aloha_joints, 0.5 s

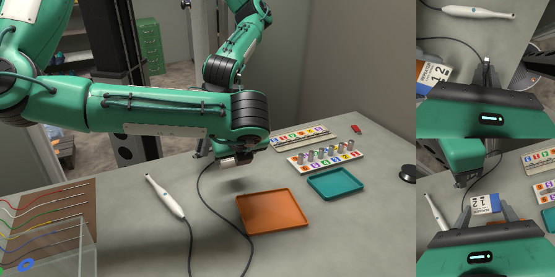R joints 2 50 -24 100 81 -84 76, 383 -314 98, -27 51 -82, 85 52 5, 69. L joints 40 -9 -94 78 52 -68 -41, 284 -266 66, -19 -29 -94, -77 63 -4, 15. Torso joints 850. Camera 530 -836 507, -31 78 -55, 94 33 -6
[0.693, -0.163, -1.647, 1.364, 0.900, -1.184, -0.712, 0.13, 0.035, 0.867, -0.424, 1.743, 1.418, -1.472, 1.330, 0.63, 0.850]

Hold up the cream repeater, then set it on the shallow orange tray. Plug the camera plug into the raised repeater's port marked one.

[0.742, -0.181, -1.608, 1.267, 0.987, -1.107, -0.894, 0.00, -0.223, 0.981, -0.217, 1.898, 1.356, -1.186, 1.551, 0.54, 0.850]
